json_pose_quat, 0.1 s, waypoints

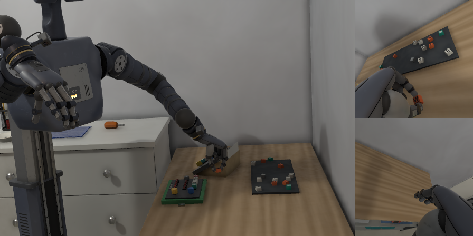R 436 -427 442, 0 0 -100, 100 0 0, 96, tips 15 -12 123, 21 106 124, 4 106 125, -13 107 122, -28 104 102. L 371 420 72, 0 0 -100, -66 -75 0, 4, tips 15 -34 124, 15 -62 125, 7 -44 69, -10 -41 62, -22 -40 56. Base. Camera 1296 -1282 675, -53 83 -21, 85 52 -7
{"right": {"position": [0.436, -0.427, 0.442], "rotation": [0.000, -0.707, -0.707, 0.000], "gripper": 0.096, "thumb": [0.015, -0.012, 0.123], "index": [0.021, 0.106, 0.124], "middle": [0.004, 0.106, 0.125], "ring": [-0.013, 0.107, 0.122], "little": [-0.028, 0.104, 0.102]}, "left": {"position": [0.371, 0.420, 0.072], "rotation": [0.001, -0.935, 0.354, -0.001], "gripper": 0.004, "thumb": [0.015, -0.034, 0.124], "index": [0.015, -0.062, 0.125], "middle": [0.007, -0.044, 0.069], "ring": [-0.010, -0.041, 0.062], "little": [-0.022, -0.040, 0.056]}, "base": [0.000, 0.000, 0.000]}

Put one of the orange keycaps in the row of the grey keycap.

{"right": {"position": [0.436, -0.428, 0.442]}, "left": {"position": [0.295, 0.363, 0.071], "rotation": [-0.001, -0.870, 0.493, 0.001], "gripper": 0.000, "thumb": [0.015, -0.037, 0.124], "index": [0.016, -0.058, 0.124], "middle": [0.007, -0.044, 0.070], "little": [-0.021, -0.040, 0.056]}, "base": [0.000, 0.000, 0.001]}
